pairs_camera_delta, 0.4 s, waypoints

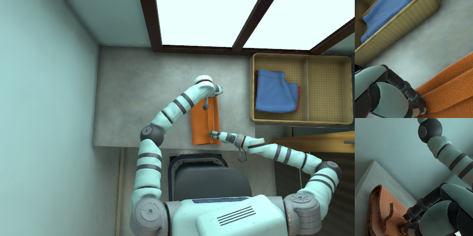R 164 81 1211, -56 -11 82, -75 -34 -56, 1, tips 13 31 104, 18 44 106, 4 45 106. L 158 -107 1232, -23 19 95, -92 27 -28, 0, tips 14 -33 105, 17 -39 104, 4 -43 105. Base. Camera 1989, 0 -11 -99

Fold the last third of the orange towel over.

R: position x=-1 y=-2 z=-2 rotation rx=-4.1 ry=+10.6 rz=-1.7 grip=+45 thumb thumb_x=+0 thumb_y=-22 thumb_z=+0 index index_x=-1 index_y=+24 index_z=+0 middle middle_x=-1 middle_y=+23 middle_z=-1 | L: position x=-2 y=+2 z=-1 rotation rx=+2.0 ry=+5.8 rz=-0.6 grip=+45 thumb thumb_x=-1 thumb_y=+23 thumb_z=+0 index index_x=+1 index_y=-28 index_z=+1 middle middle_x=+0 middle_y=-26 middle_z=+0 | base forward=+0 left=+0 turn_left=+0.0
